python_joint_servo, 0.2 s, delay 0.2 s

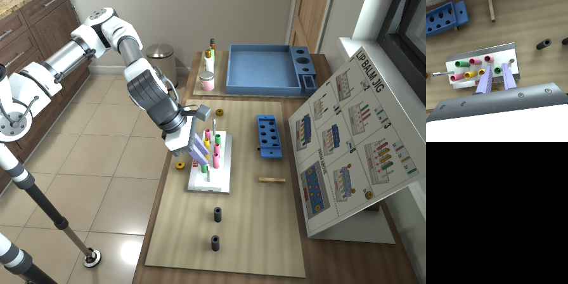R joints -37 103 82 126 100 77 -67, 664 -226 94, 42 -21 -89, -45 -89 0, 23. Torso joints 603. Camera 509 -675 612, 27 66 -70, 92 -40 -3
arm.servo_j([-0.637, 1.799, 1.424, 2.207, 1.744, 1.352, -1.169])
arm.gripper.move(0.023)
torso.move(0.603)

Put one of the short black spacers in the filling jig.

arm.servo_j([-0.562, 1.881, 1.296, 2.091, 1.585, 1.421, -1.087])
arm.gripper.move(0.038)
